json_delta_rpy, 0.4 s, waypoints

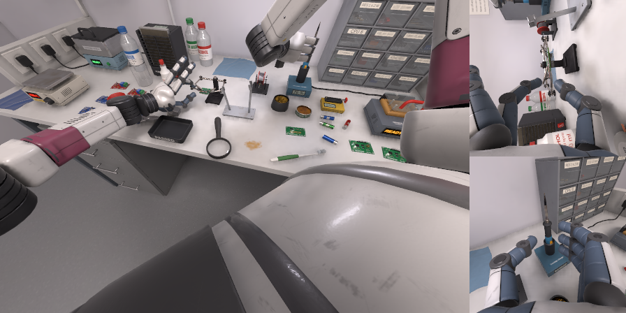R 600 -549 200, 25 -94 -25, -97 -26 1, 35, tips 0 -27 145, 23 26 147, 0 25 147, -23 25 146. L 735 -176 82, 24 -96 -16, 7 18 -98, 19, tips 0 20 144, 23 -102 129, 0 -17 146, -23 -102 129. Camera 190 -37 421, 49 -29 -82, -51 -86 0

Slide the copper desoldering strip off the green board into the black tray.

{"right": {"position": {"x": -0.1, "y": 0.0, "z": 0.0}, "thumb": {"thumb_x": 0.0, "thumb_y": -0.2, "thumb_z": -0.1}, "index": {"index_x": 0.0, "index_y": 0.6, "index_z": -0.1}, "middle": {"middle_x": 0.0, "middle_y": 0.1, "middle_z": -0.1}, "ring": {"ring_x": 0.0, "ring_y": 0.1, "ring_z": -0.1}}, "left": {"position": {"x": -5.9, "y": -13.9, "z": -4.3}, "rotation": {"roll": -3.1, "pitch": -2.7, "yaw": 0.3}, "thumb": {"thumb_x": 0.0, "thumb_y": -0.9, "thumb_z": -0.8}, "index": {"index_x": 0.0, "index_y": 0.2, "index_z": 0.3}, "middle": {"middle_x": 0.0, "middle_y": -0.3, "middle_z": 0.1}, "ring": {"ring_x": 0.0, "ring_y": 0.2, "ring_z": 0.3}}}
